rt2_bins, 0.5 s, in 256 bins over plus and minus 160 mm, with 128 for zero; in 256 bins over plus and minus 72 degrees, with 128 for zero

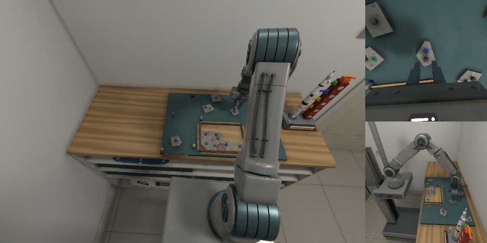R 603 -82 78, 0 1 -100, 0 -100 -1, 24. Base. Camera -5 158 755, 57 6 -82, 10 -99 0

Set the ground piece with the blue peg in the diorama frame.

0 128 128 102 128 128 128 199 128 128 128
